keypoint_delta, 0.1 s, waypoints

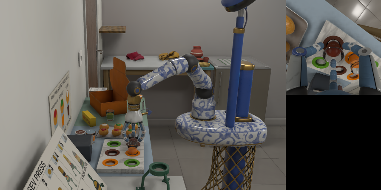R -37 687 1497, -1 100 0, 5 0 -100, 55, tips 0 -36 147, 30 18 147, -31 18 146. Base. Camera 747, 0 30 95, 100 -1 0

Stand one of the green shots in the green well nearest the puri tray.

R500485501499501513500501488t500495500i506503500m494503500 B500501500
